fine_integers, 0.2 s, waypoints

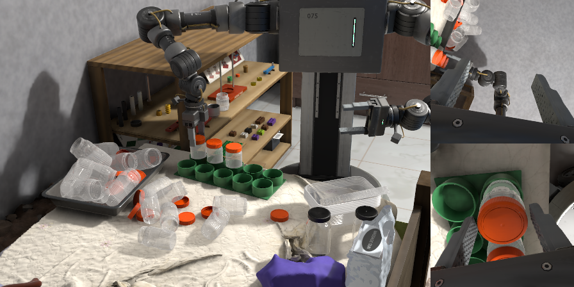R 309 -450 102, -1 2 -100, -98 21 1, 64. L 468 55 268, 26 -97 0, 22 6 97, 76. Base. Camera 1983 2 923, -88 -20 -44, -20 98 -5
30858,-45026,10241,-19769,24379,280,6410,46789,5459,26770,15257,3761,258,7575,0,0,0

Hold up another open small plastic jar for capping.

30865,-45033,10925,-19757,24371,276,6410,46781,5474,26778,15260,3763,259,7575,6,0,-2
